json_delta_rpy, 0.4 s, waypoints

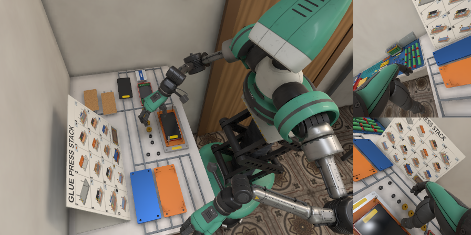R 523 -64 107, -2 0 -100, 97 24 -2, 75, tips 15 2 125, 24 91 125, 7 92 125, -10 40 66, -21 39 60. L 476 395 120, 0 -1 -100, -95 -30 0, 93, tips 16 7 124, 23 -101 125, 6 -101 125, -10 -40 66, -22 -39 60. Base. Camera 647 577 948, -20 -59 -78, -97 25 6

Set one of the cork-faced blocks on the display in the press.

{"right": {"position": {"x": 98.2, "y": -113.7, "z": -20.3}, "rotation": {"roll": 0.1, "pitch": -0.9, "yaw": -6.6}, "thumb": {"thumb_x": 0.1, "thumb_y": 0.3, "thumb_z": 0.0}, "index": {"index_x": 0.0, "index_y": 0.2, "index_z": 0.0}, "middle": {"middle_x": 0.2, "middle_y": -0.1, "middle_z": 0.0}, "ring": {"ring_x": -0.1, "ring_y": 0.3, "ring_z": -0.6}, "little": {"little_x": 0.1, "little_y": -0.2, "little_z": -0.1}}, "left": {"position": {"x": 0.0, "y": -0.1, "z": -0.1}, "thumb": {"thumb_x": 0.0, "thumb_y": 0.7, "thumb_z": 0.0}, "middle": {"middle_x": -0.1, "middle_y": -0.2, "middle_z": 0.0}, "ring": {"ring_x": -0.1, "ring_y": -0.3, "ring_z": -0.5}, "little": {"little_x": 0.3, "little_y": 0.0, "little_z": 0.0}}, "base": {"forward": 0.0, "left": 0.2, "turn_left": 0.0}}
